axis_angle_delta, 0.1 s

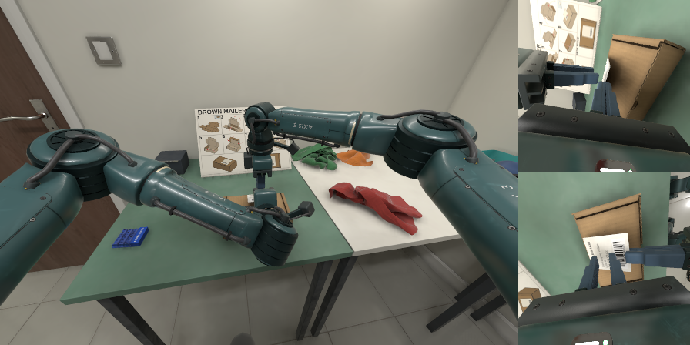R 533 -43 114, 0 0 -100, -100 -1 0, 20. L 482 -41 104, 91 2 -42, -42 0 -91, 0. Base. Camera 119 -7 424, 85 -6 -52, -8 -100 0

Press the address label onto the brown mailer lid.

right position: 0.0 0.0 -2.1; rotation: 0.94 -0.30 -0.15 0.1
left position: -0.4 -0.1 -1.3; rotation: -0.01 0.35 0.94 0.2; gripper: 0.0
base: 0.0 0.0 0.0
